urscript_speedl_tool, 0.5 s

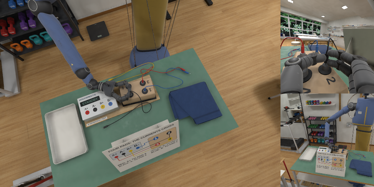R -93 908 287, 97 1 -24, -24 -7 -97, 3, tips 0 -15 159, 15 10 161, -15 11 160. Base. Camera 1047, -3 95 30, 100 3 0

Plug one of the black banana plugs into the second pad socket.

speedl(in_tool([0.023, 0.008, 0.001, 0.00, 0.01, -0.01]), a=5)
rq_move(255)
set_thumb([0.000, 0.000, 0.000])
set_index([0.000, 0.000, 0.000])
set_middle([0.000, 0.000, 0.000])
set_base([0.000, 0.000, 0.000])
